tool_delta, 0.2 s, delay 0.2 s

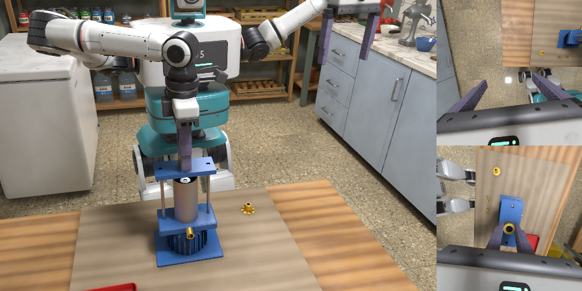R -69 455 707, 0 100 0, 23 0 -97, 29. L 348 285 979, 0 100 0, -93 0 -36, 128. Base. Camera 732, 1 50 86, 100 -2 0

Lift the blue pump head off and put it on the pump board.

R476485445500500500471 L499500500 B500500500
